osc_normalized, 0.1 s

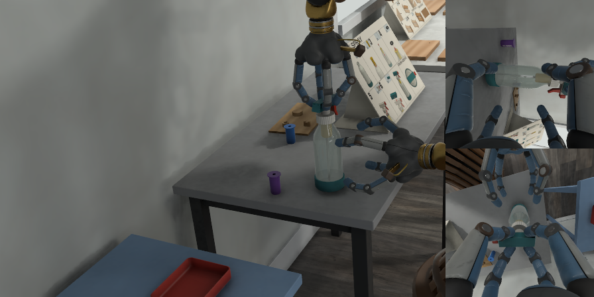R 568 89 248, 3 0 -100, 100 -5 3, 35, tips 0 -28 178, 27 -1 178, -1 27 178, -28 1 178. L 505 150 114, 71 -68 -17, 58 42 70, 129, tips 0 74 179, 74 0 179, 0 -75 178, -74 0 179. Base. Camera 832 1551 809, 1 -91 -41, -99 5 -13

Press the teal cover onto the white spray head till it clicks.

[0.000, 0.000, 0.000, 0.000, 0.000, 0.000, 0.80, 0.000, 0.000, 0.000, 0.000, 0.000, 0.000, 0.000, 0.000, 0.000, 0.000, 0.000, 0.000, 0.000, 0.000, 0.000, 0.000, 0.000, 0.000, -0.32, 0.000, 0.000, 0.000, 0.000, 0.000, 0.000, 0.000, 0.000, 0.000, 0.000, 0.000, 0.000, 0.000, 0.000, 0.000]
